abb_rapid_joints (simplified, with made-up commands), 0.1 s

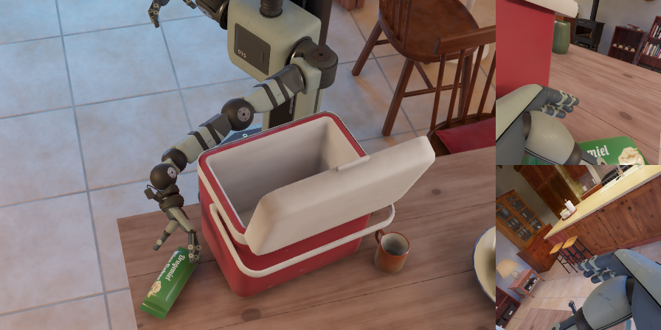R joints 154 35 94 108 63 3 67, 433 -2 529, 41 91 -10, 89 -42 -16, 81, tips 13 -10 103, 18 89 104, 3 90 105, -11 90 102. L joints 91 -14 -44 19 35 -55 121, 755 320 127, 78 33 -53, 40 -92 2, 81, tips 13 10 103, 18 -89 104, 3 -89 105, -11 -90 102. Torso joints 571. Camera 1388 1081 1727, -48 -40 -78, -68 73 4
T_ROB_R: MoveAbsJ [154.2,34.8,94.1,107.6,63.0,2.9,67.3], v10, fine, tool0;
T_ROB_R: g_MoveTo 80.6;
T_ROB_R: Set_thumb [12.5,-10.3,103.3];
T_ROB_R: Set_index [17.8,89.0,104.3];
T_ROB_R: Set_middle [3.3,89.6,105.3];
T_ROB_R: Set_ring [-10.6,89.9,102.2];
T_ROB_L: MoveAbsJ [90.8,-13.5,-44.0,19.0,34.9,-54.8,121.0], v10, fine, tool0;
T_ROB_L: g_MoveTo 80.6;
T_ROB_L: Set_thumb [12.6,10.3,103.3];
T_ROB_L: Set_index [17.7,-89.0,104.3];
T_ROB_L: Set_middle [3.4,-89.5,105.3];
T_ROB_L: Set_ring [-10.6,-90.1,102.1];
Set_torso [571.1];

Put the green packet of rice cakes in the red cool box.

T_ROB_R: MoveAbsJ [154.2,34.8,94.1,107.7,63.0,3.0,67.3], v10, fine, tool0;
T_ROB_L: MoveAbsJ [89.5,-13.7,-38.1,23.0,40.0,-44.8,114.5], v300, fine, tool0;
